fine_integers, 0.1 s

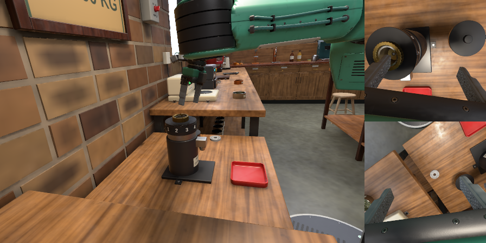R 424 19 467, 0 0 -100, 0 100 0, 110. L 562 295 262, 16 18 -97, 15 -98 -15, 110. Camera 119 901 429, 59 -74 -32, -79 -61 -6
42369,1939,46684,-4,-31389,8,11000,56242,29532,26192,-29545,-2001,-2627,11000

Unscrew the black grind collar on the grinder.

42367,1925,46686,-5,-31400,2,11000,55352,34244,26659,-30569,257,-1140,11000
